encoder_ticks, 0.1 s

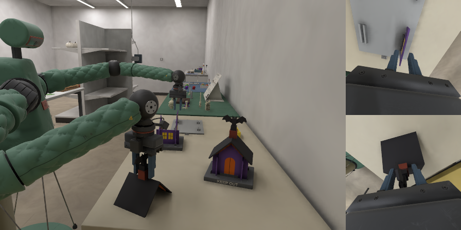R joints -39 73 55 120 85 -109 -22, 478 -673 93, 0 0 -100, 62 -79 0, 44. L joints 101 28 -102 78 -79 85 -68, 920 115 102, 0 0 -100, -90 44 0, 26. Torso joints 551. Camera 306 -1328 435, 36 90 -24, 93 -37 2
1600,2880,2675,3412,3016,812,1803,44,3201,2371,885,2941,1150,3016,1277,26,551

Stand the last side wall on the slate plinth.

1600,2881,2675,3413,3016,812,1803,44,3193,2371,882,2941,1144,3008,1278,26,551
